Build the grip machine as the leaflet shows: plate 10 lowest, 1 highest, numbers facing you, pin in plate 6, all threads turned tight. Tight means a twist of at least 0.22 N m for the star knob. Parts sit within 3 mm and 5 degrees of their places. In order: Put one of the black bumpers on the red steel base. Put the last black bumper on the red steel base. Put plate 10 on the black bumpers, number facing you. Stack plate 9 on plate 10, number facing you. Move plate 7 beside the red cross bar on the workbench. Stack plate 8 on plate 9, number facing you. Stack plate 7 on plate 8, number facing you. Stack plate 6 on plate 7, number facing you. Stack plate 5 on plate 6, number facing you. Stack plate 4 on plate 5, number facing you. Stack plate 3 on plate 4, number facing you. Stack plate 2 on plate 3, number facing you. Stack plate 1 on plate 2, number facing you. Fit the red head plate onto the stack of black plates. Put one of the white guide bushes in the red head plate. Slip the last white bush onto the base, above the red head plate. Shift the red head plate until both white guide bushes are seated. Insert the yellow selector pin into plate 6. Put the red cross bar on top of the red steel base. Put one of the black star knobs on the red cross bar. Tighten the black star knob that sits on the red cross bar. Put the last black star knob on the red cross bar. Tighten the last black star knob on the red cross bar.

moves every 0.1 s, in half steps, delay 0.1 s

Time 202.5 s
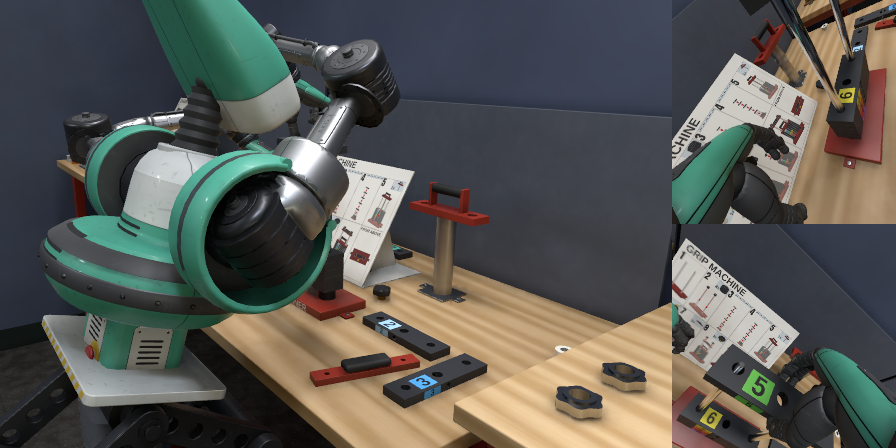C515 R486536551506600503580494560042t515521624i523578625m506578625r490543556l478542551e509504463 L461574598500600500401500516064t516493624i523414625m506414625r490460566l478461559e369537559

hold
hold
R498504498e498492494
R498520498e499490490
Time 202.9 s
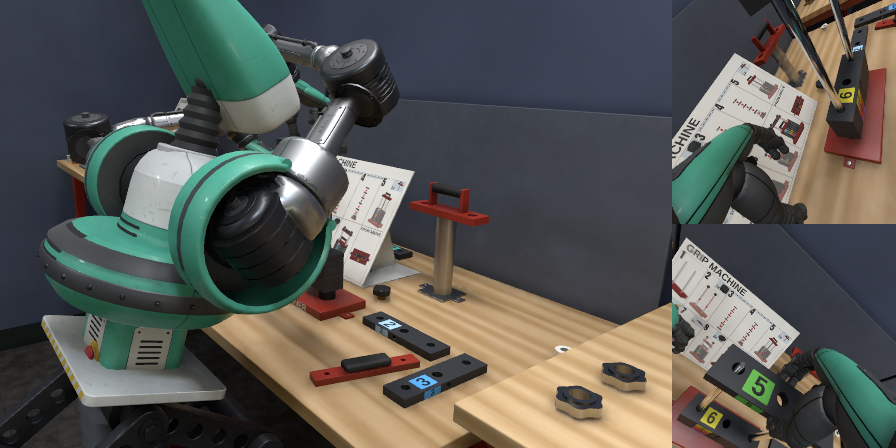C515 R486536551506600503580494560042t515521624i523578625m506578625r490543556l478542551e509504463 L461574598500600500401500516064t516493624i523414625m506414625r490460566l478461559e369537559

R498542498e508500494
R498560498502500502500e516512499
R498574498e522524507
R498576498
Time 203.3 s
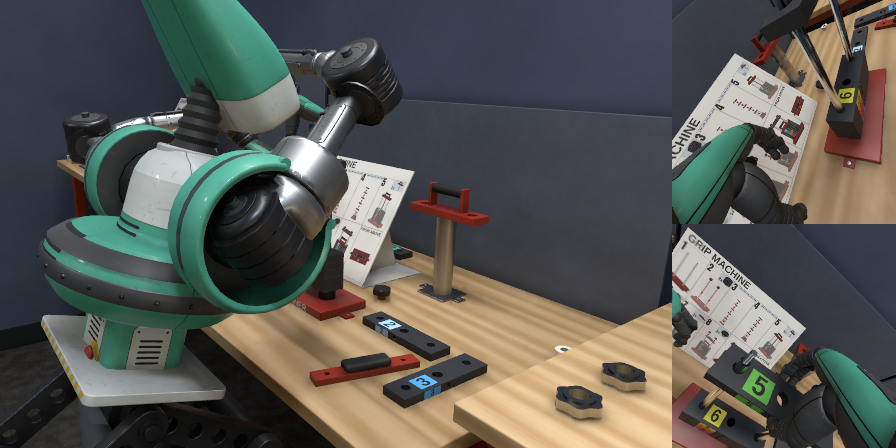C515 R486547551505600503580494560042t515521624i523578625m506578625r490543556l478542551e512506463 L461574598500600500401500516064t516493624i523414625m506414625r490460566l478461559e369537559

R498578498
R498580498e521542517
R498580498e527556519
R498580498e529572522
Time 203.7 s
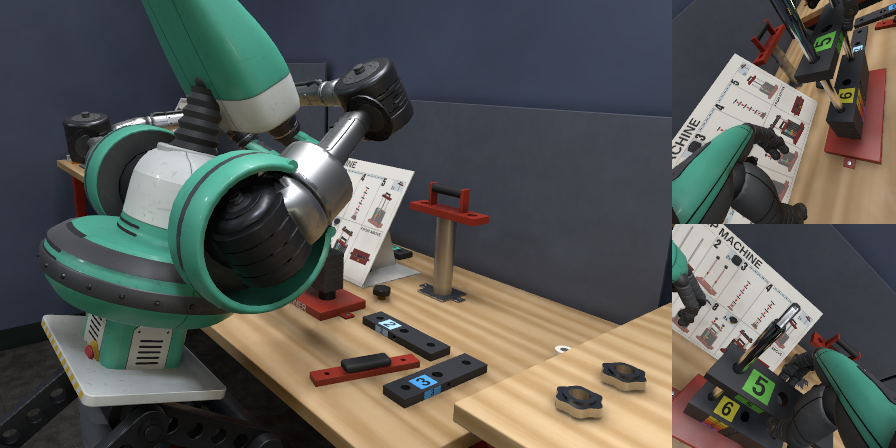C515 R487565551505600503580494560042t515521624i523578625m506578625r490543556l478542551e516515466 L461574598500600500401500516064t516493624i523414625m506414625r490460566l478461559e369537559

R498576498502500500500e527574521
R496570498e521574517
R498556498e515558511
R498538498e506538508
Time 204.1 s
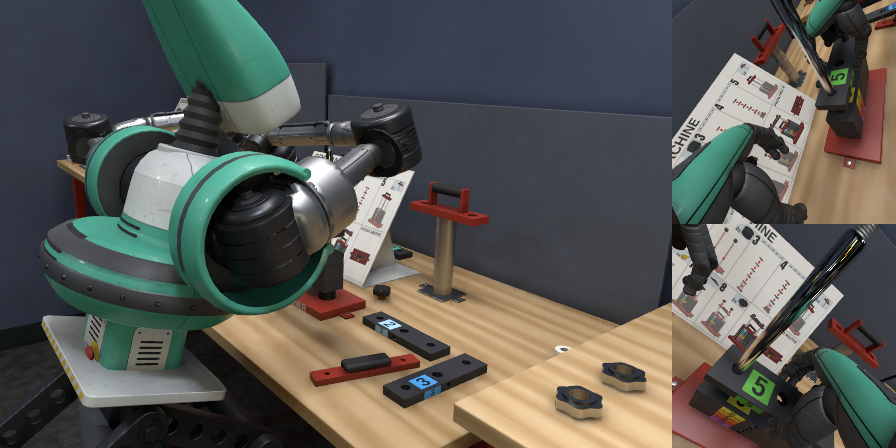C515 R487582551505600504580494560042t514521624i523578625m506578625r489543556l478542551e521530470 L461574598500600500401500516064t516493624i523414625m506414625r490460566l478461559e368537559

R498524498e508534504
R498514498t502525494i499485498m500486496
R498504498t500509499i500495500m500495499
R498500498t500499500i500501500m500501500
